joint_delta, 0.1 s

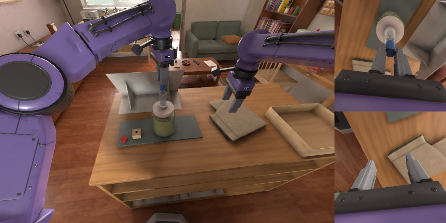R joints 157 19 20 91 -1 -87 133, 518 -231 1100, 0 -1 -100, 100 5 0, 64. L joints 130 3 60 50 -2 -121 18, 568 39 1170, 0 0 -100, 90 44 0, 21. Torso joints 721. Base. Head 2 46. Camera 131 3 1439, 70 3 -72, 4 -100 0

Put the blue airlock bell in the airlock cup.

L499503500506496506498479 B500500500 E500500
